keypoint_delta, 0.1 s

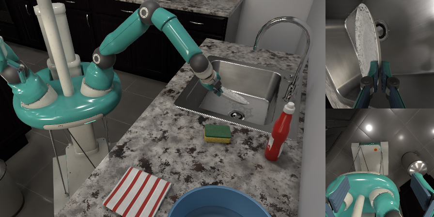R -474 425 649, 0 100 0, -94 0 -33, 96. L 253 656 949, 49 80 34, -66 60 -46, 4. Camera 689, 0 62 78, 100 0 0

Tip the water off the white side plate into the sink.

R500500500 L512490508480512486477521484
